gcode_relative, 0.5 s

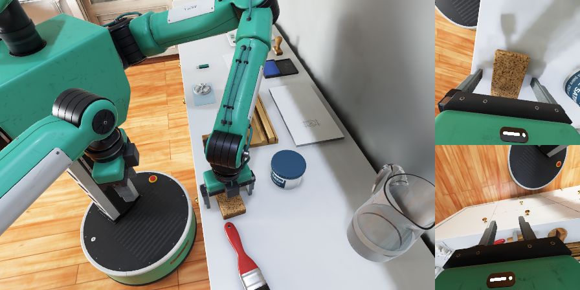R 398 -77 179, 1 0 -100, -70 71 -1, 50. L 541 88 18, -1 1 -100, 60 80 0, 110. Camera 756 -192 655, -42 50 -76, 81 58 -7

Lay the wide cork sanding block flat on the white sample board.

T1 G91 G1 X0.1 Y0.0 Z0.0
T2 G91 G1 X0.1 Y0.1 Z-0.1 A0.1 B0.1 C0.0 S48.6
